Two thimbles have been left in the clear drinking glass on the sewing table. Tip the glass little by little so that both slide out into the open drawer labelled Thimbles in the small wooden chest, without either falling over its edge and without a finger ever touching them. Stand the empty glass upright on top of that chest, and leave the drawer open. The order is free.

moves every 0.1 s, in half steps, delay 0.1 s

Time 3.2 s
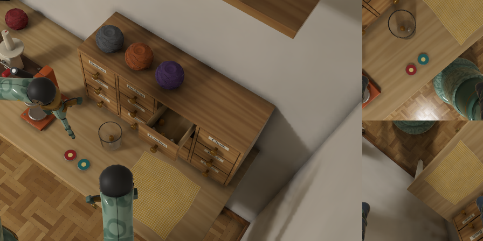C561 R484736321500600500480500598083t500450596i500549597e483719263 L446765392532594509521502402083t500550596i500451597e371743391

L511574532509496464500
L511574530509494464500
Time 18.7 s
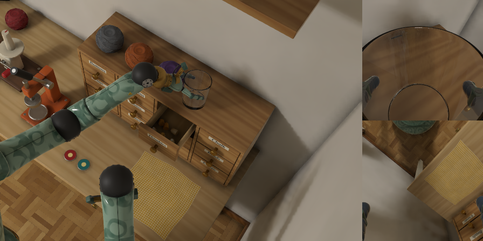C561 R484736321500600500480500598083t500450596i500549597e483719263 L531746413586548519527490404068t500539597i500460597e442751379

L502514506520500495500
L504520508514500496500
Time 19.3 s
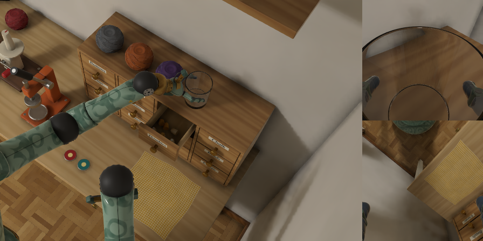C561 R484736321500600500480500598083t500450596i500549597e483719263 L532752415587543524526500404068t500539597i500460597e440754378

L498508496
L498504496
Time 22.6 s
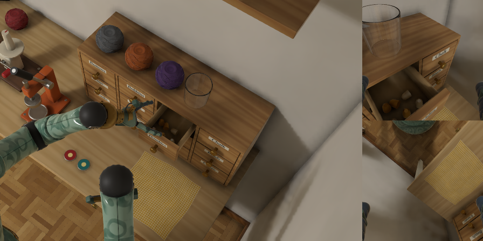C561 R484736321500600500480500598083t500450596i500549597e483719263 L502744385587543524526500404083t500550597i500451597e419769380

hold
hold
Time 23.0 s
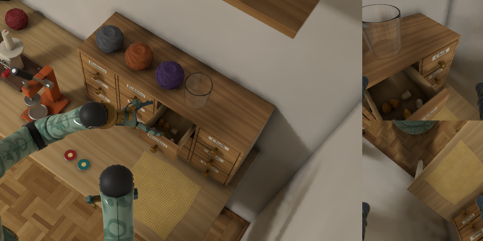C561 R484736321500600500480500598083t500450596i500549597e483719263 L502744385587543524526500404083t500550597i500451597e419769380

done
